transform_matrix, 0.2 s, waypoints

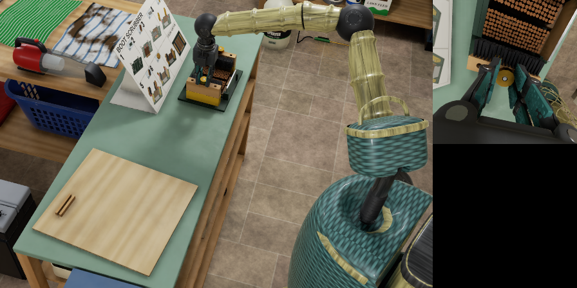R 835 -277 122, 0 0 -100, -92 -40 0, 25. Camera -99 867 1417, 40 -53 -75, -76 -64 5
matrix: 0.401 -0.916 0.003 0.835 -0.916 -0.401 0.003 -0.277 -0.001 -0.004 -1.000 0.122; gripper: 0.025

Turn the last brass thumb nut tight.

matrix: -0.057 -0.998 -0.004 0.835 -0.998 0.057 -0.006 -0.278 0.006 0.003 -1.000 0.122; gripper: 0.000
